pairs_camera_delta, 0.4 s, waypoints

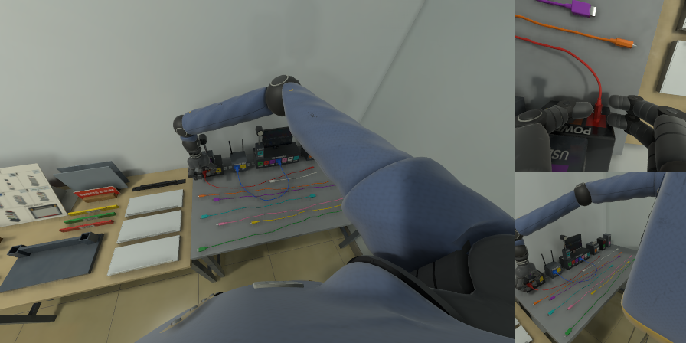R -307 24 1002, -1 59 81, -96 21 -17, 23, tips 0 -23 158, 15 22 160, -15 22 160. Base. Head -12 50. Camera 1619, 0 -64 -77

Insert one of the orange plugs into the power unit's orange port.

position x=+2 y=-2 z=-15 grip=-1 thumb thumb_x=+0 thumb_y=+0 thumb_z=+0 index index_x=+0 index_y=+1 index_z=+0 middle middle_x=+0 middle_y=-1 middle_z=+0 | base forward=+0 left=+0 turn_left=+0.0
